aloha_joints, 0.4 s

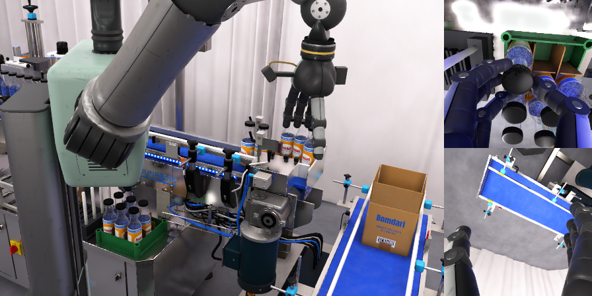R joints -30 146 61 109 -84 48 65, 446 -190 839, 0 0 -100, 0 100 0, 126, tips 0 -75 145, 23 74 147, 0 74 147, -23 74 147. L joints 0 70 -119 43 28 20 -100, -21 759 199, -1 4 -100, 85 -53 -4, 34, tips 0 25 144, 23 -16 146, 0 -27 146, -23 -4 146. Torso joints 922. Base. Camera 201 -945 1146, 10 91 -40, 100 -9 4
[-0.003, 1.226, -2.085, 0.743, 0.494, 0.347, -1.738, 0.27, 0.000, 0.025, 0.144, 0.023, -0.016, 0.146, 0.000, -0.027, 0.146, -0.023, -0.004, 0.146, -0.518, 2.555, 1.066, 1.903, -1.464, 0.838, 1.138, 1.00, 0.000, -0.075, 0.145, 0.023, 0.074, 0.147, 0.000, 0.074, 0.147, -0.023, 0.074, 0.147, 0.922, 0.000, 0.000, 0.000]

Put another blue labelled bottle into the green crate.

[-0.009, 1.219, -2.081, 0.729, 0.495, 0.352, -1.733, 0.16, 0.000, 0.004, 0.136, 0.023, -0.001, 0.140, 0.000, -0.012, 0.141, -0.023, 0.000, 0.145, -0.518, 2.555, 1.066, 1.904, -1.464, 0.838, 1.138, 1.00, 0.000, -0.075, 0.145, 0.023, 0.074, 0.147, 0.000, 0.074, 0.147, -0.023, 0.074, 0.147, 0.922, 0.000, 0.000, 0.000]
